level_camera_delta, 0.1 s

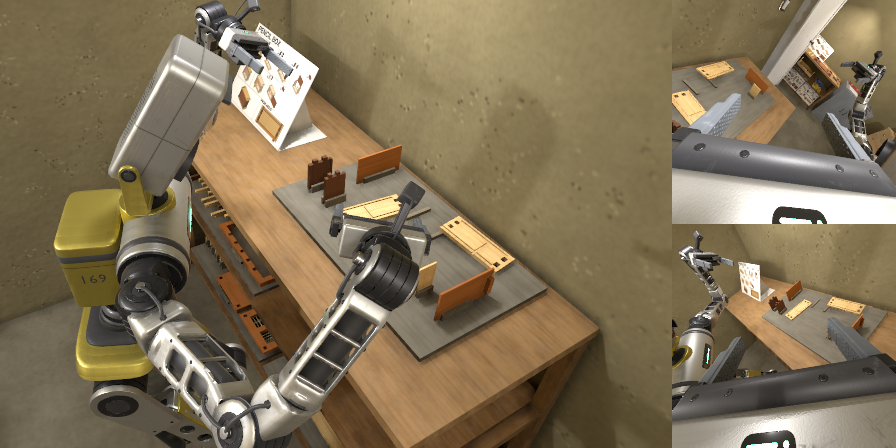R 89 533 630, 4 37 93, 99 11 -9, 110. L -117 545 1160, 74 31 -60, -48 -39 -79, 110. Base. Camera 1014, 3 65 76, 100 -5 0

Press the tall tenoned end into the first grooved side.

R498499500500500500500 L497499500500500500500 B515499488
